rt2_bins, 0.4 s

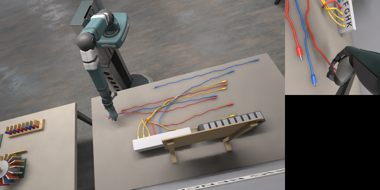R 120 -562 880, -42 -16 -89, 68 -71 -19, 0, tips 18 36 107, 19 51 108, 7 45 62. Base. Camera 636 -838 2004, -25 39 -89, 96 21 -18

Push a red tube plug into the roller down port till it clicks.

0 159 147 127 141 145 174 255 128 128 128 128 128 128 128 128 128 128 128 128
